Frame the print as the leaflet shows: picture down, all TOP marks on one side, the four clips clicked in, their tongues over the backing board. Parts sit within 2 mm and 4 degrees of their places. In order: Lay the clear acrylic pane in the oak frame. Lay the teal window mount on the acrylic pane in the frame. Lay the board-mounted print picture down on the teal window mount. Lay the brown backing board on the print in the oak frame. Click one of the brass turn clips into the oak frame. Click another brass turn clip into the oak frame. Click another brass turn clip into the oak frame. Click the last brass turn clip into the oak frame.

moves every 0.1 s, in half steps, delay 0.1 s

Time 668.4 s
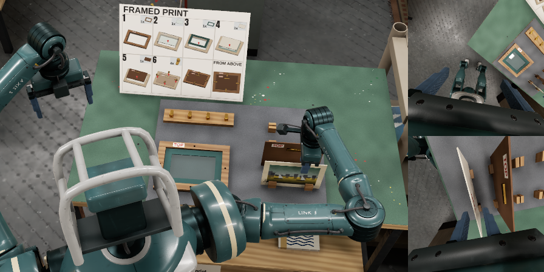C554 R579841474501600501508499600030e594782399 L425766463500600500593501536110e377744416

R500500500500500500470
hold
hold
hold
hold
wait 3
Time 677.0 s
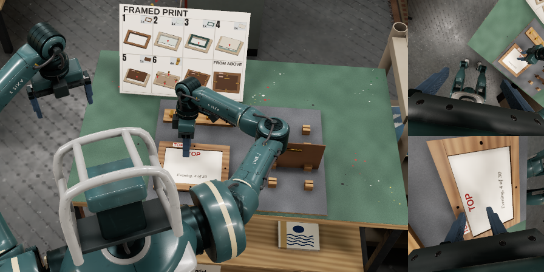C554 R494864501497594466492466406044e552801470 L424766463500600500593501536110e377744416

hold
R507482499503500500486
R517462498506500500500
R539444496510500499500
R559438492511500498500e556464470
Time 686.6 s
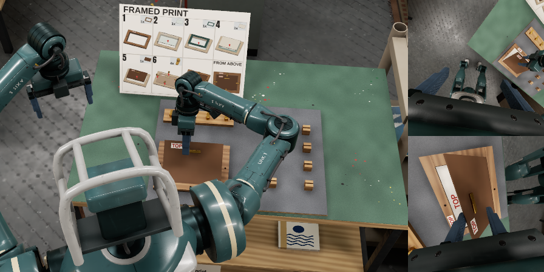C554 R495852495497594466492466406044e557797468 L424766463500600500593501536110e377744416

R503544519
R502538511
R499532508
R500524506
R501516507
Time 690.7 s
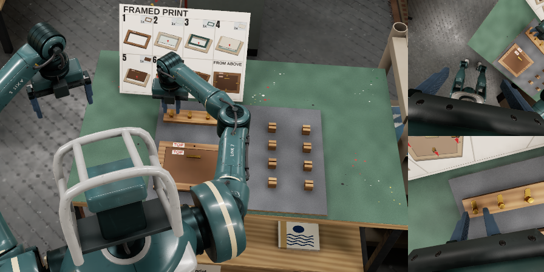C554 R481862538500600500600500492030e527799478 L425766463500600500593501536110e377744416

R499518498
R500512500
hold
hold
R497500500500500500470
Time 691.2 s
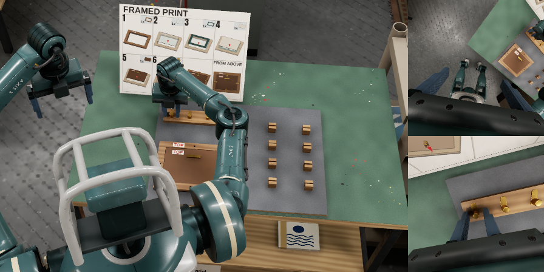C554 R481867538500600500600500492030e526800478 L424766463500600500593501536110e377744416

hold
R500500500
hold
hold
hold
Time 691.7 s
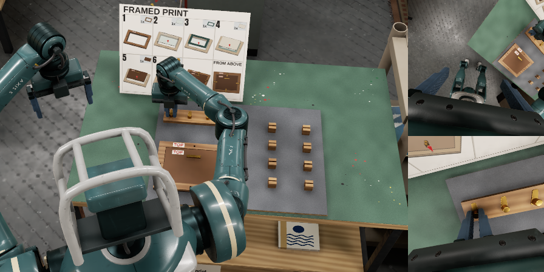C554 R481867538500600500600500492011e526800478 L425766463500600500593501536110e377744416

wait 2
R500492500
R499482498500502500500
R498472491500514500500
R497468479500530500500
R494468466500546500500
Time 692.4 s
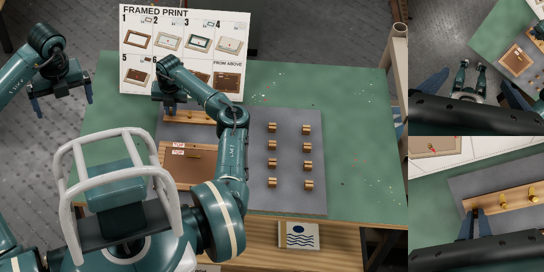C554 R481863537500600500599500488011e527799478 L424766463500600500593501536110e377744416

R492472454500560500500
R491482444498566501500
R490492437498568501500
R489500433500568500500
R488504431500568500500
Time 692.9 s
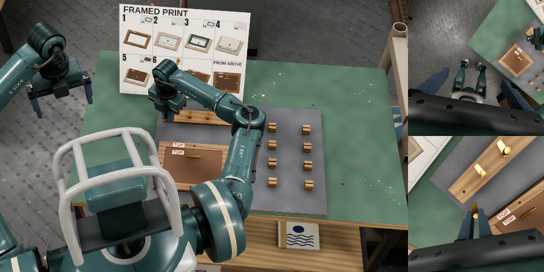C554 R479857525500600501579501439011e537797477 L425766463500600500593500536110e377744416

R488504431498568501500
R489504430498568501500
R489504430500568500500
R489504430499566498500
R489506433499560498500
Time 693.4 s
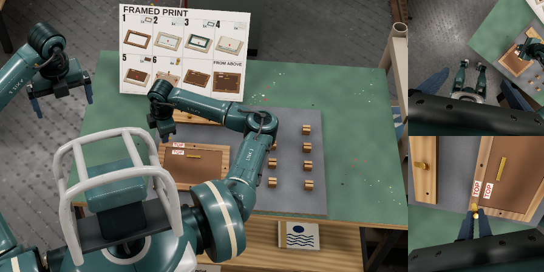C554 R476857506500600501528501404011e545799474 L425766463500600500593501536110e377744416

R490508440500550500500
R492512454500530500500
R495514470
R497510487
R499504496
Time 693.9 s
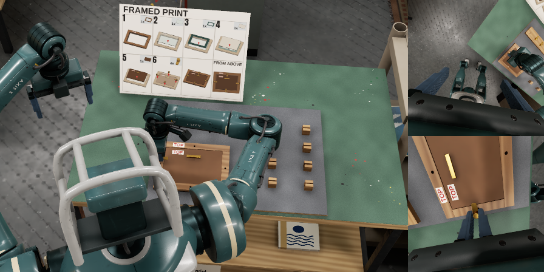C554 R474860492500600501492501400011e547802472 L425766463500600500593501536110e377744416

hold
hold
R499508498
R497516500500500503500
R499518498
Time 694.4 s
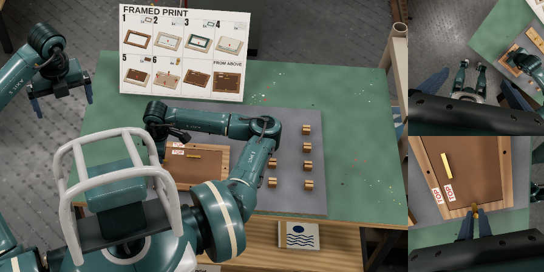C554 R474861491500600501492501400011e547802472 L425766463500600500593501536110e377744416

R500514500
R500510500
R500506500
hold
R500500500
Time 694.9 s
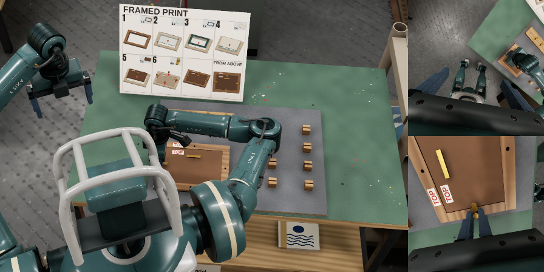C554 R474864491499600500492500400011e547803472 L425766463500600500593501536110e377744416

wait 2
R500506500
R500512500
R500512500
R500510500500502500519
hold
R498504501500500500500
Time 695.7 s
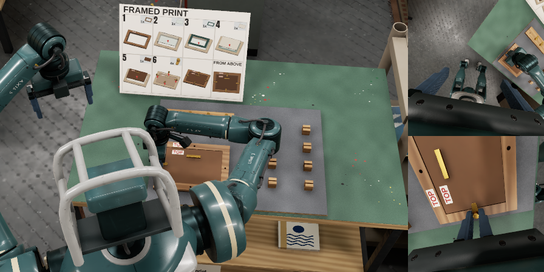C554 R474866491499600500492500400021e547804472 L425766463500600500593501536110e377744416

hold
hold
hold
R500486500
R501474504500496500500
R511468522500478500500
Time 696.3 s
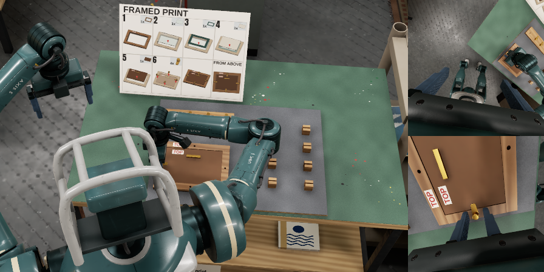C554 R474865491499600500492500400030e547804472 L425766463500600500593501536110e377744416

R521470543500458500500
R530478562500442500500
R536486569500430500500
R536490572500426500500
R537494574500426500500
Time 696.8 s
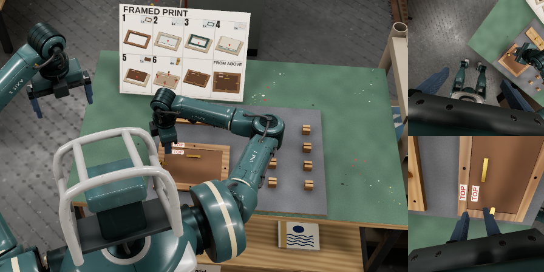C554 R481858505499600500539501408030e549799472 L424766463500600500593501536110e377744416

R537498574500426500500e492484507
R539502575500426500500
R537504576500426500500
R536506572502426499500
R532506565502432499500
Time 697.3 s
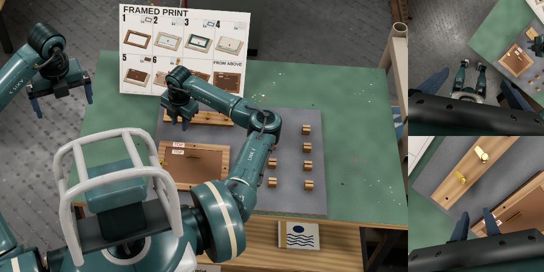C554 R490859523499600499585500447030e546797474 L424766463500600500593501536110e377744416

R530506556502444499500
R520504541500460500500
R511502525500474500500
R505500512
hold
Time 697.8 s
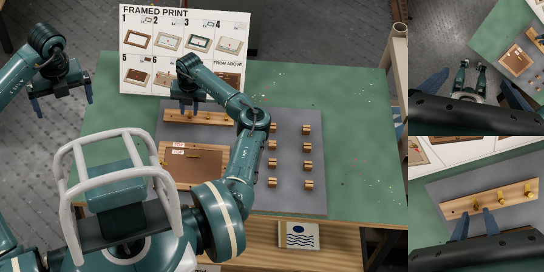C554 R496860536500600499600500490030e540797476 L425766463500600500593501536110e377744416

hold
hold
R500504500
R500510500
R500520500
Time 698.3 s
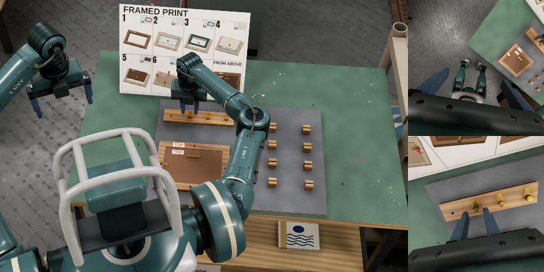C554 R496861537500600500600500491030e539797476 L424766463500600500593501536110e377744416

R498526501
R498522501
R500516500
hold
hold
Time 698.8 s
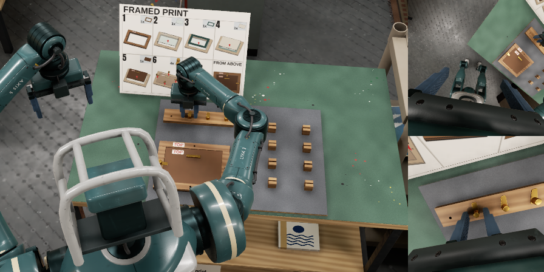C554 R496866537500600500600500491030e538800476 L425766463500600500593501536110e377744416

R500500500501500502470
hold
hold
hold
hold
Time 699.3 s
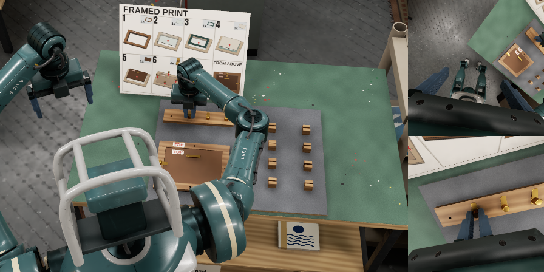C554 R496866537499600500600501491012e539800476 L425766463500600500593501536110e377744416

hold
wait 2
R500492500
R500482497
R500470484
R500464466
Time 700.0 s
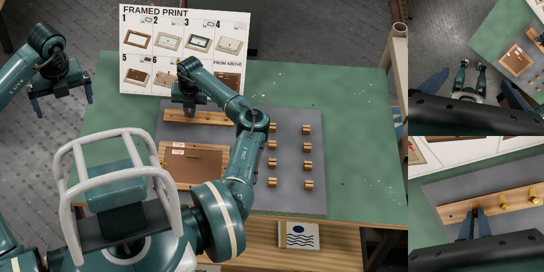C554 R496864537499600500600501491011e539799476 L424766463500600500593501536110e377744416

R501464443
R501470425
R499482411
R499494401
R500500397
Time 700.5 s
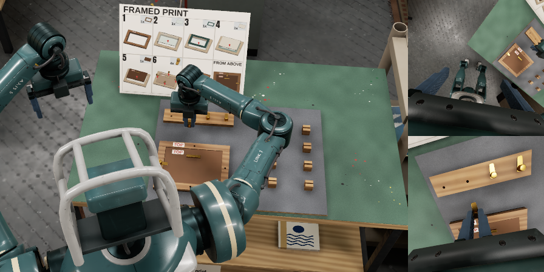C554 R496856516499600502600501491011e556796469 L425766463500600500593500536110e377744416

R502502395
R502502395
R499502395
R499502395
R502502398497500500500
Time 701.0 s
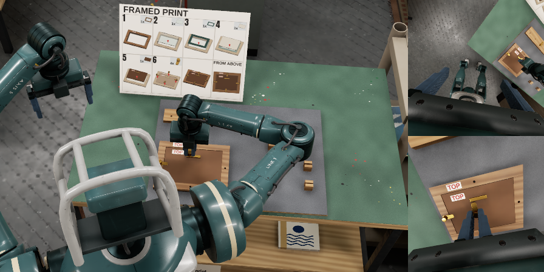C554 R497855491499600502600501491011e566795462 L425766463500600500593500536110e377744416

R502506411e524494479
R500512426
R499512450
R501510470498500501500
R501506486
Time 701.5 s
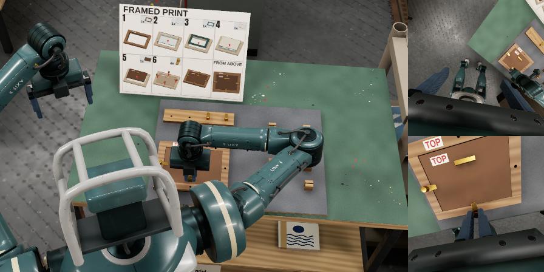C554 R497858471499600501600501491011e572795457 L424766463500600500593501536110e377744416

hold
hold
hold
R498504501
R500510503
R500520503
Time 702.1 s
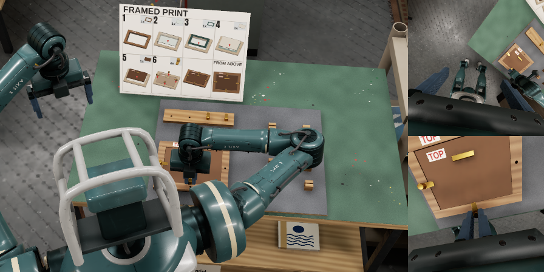C554 R497859470499600501600501491011e572795457 L425766463500600500593501536110e377744416

R501524504502500499500
R501522502
R500516500
R500510500
R500506500
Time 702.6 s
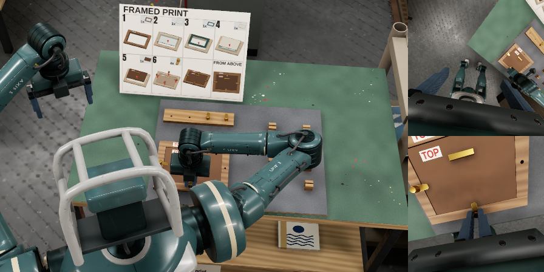C554 R497864471499600501600501491011e571797457 L425766463500600500593501536110e377744416

hold
hold
hold
R500506500
R500512500
R500512500
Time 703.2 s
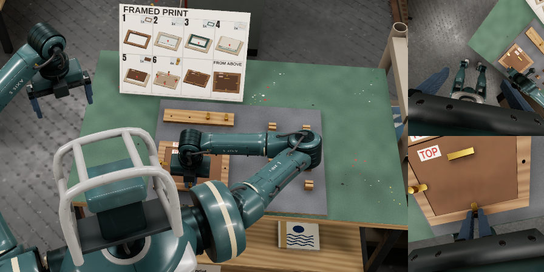C554 R497865471499600501600501491011e571798457 L424766463500600500593501536110e377744416

R500512500500500500520
hold
hold
hold
R500500500
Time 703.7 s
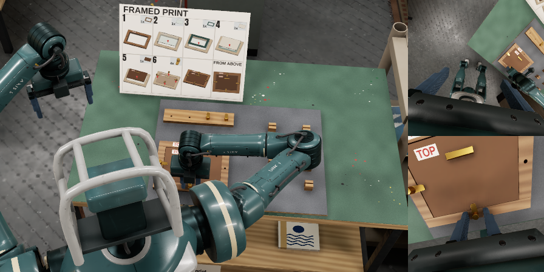C554 R497866471499600501600501491031e571798457 L424766463500600500593501536110e377744416

hold
hold
R500486500
R501474507
R506468532
R514470559
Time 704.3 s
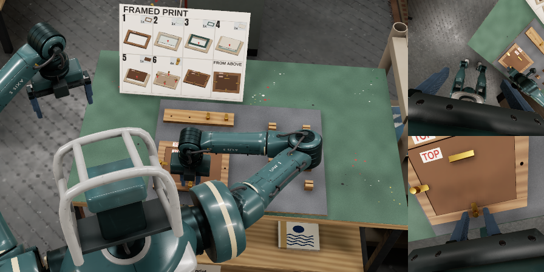C554 R498862474499600502600501491031e571797457 L424766463500600500593501536110e377744416

R519478584498500501500
R523484599
R522490605
R522494605e477492522
R523500607
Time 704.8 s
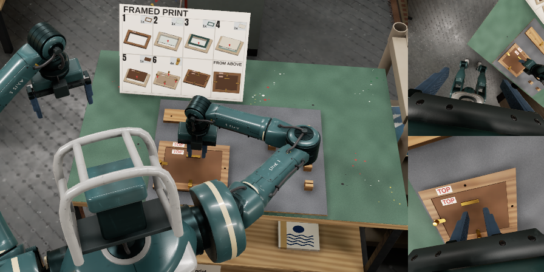C554 R503858497499600500600501491031e570795459 L425766463500600500593501536110e377744416

R525502608
R525506608
R524506604502498499500
R520504594
R517504581502500499500
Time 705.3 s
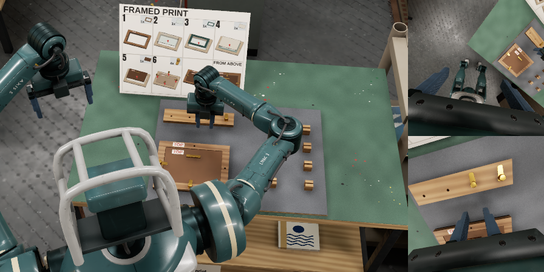C554 R509859527499600500600501492031e556796469 L425766463500600500593501536110e377744416

R513504558
R509502535
R503500516
hold
hold
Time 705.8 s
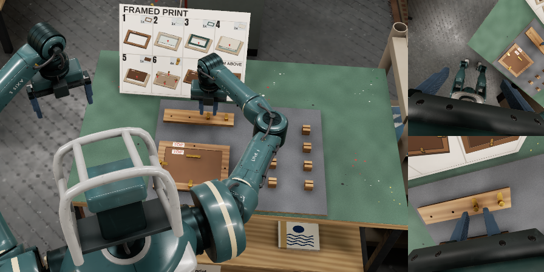C554 R511860536499600500600501492031e550796472 L425766463500600500593501536110e377744416

hold
R500506500
R500512500
R501522502
R501526502
R501522502
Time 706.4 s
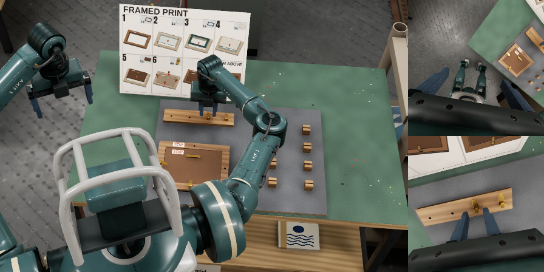C554 R511863536499600500600501492031e550798472 L424766463500600500593501536110e377744416

R500516500
hold
hold
R500500500500500500470
hold
